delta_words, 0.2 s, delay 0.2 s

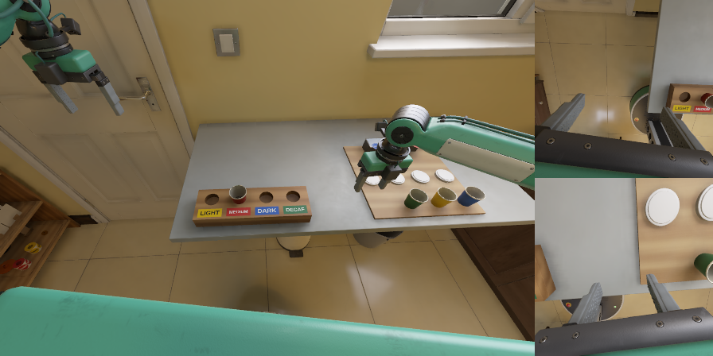R 300 476 375, 0 100 0, 99 0 14, 65. L -417 271 452, 0 100 0, 100 0 -9, 110. Base. Camera 582, 0 76 65, 100 0 0

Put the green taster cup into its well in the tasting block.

R right 100 down 9 tipaway 0 open 3 L right 0
